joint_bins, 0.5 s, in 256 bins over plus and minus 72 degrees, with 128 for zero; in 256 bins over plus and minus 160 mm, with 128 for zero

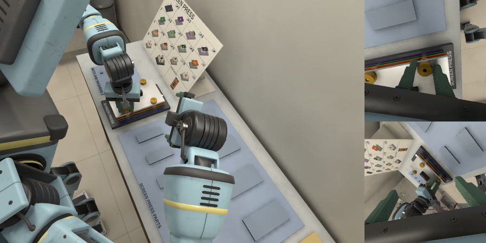R joints 132 71 -80 116 -57 69 89, 459 -225 1100, 20 66 -73, -60 -50 -62, 110. L joints 124 13 -93 108 94 -87 -28, 404 -9 920, 0 0 -100, -84 55 0, 32. Torso joints 382. Base. Camera 219 -501 1631, 39 39 -83, 81 -58 10

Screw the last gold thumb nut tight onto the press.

128 128 128 128 128 128 128 254 132 128 124 128 131 132 228 74 128 128 128 128
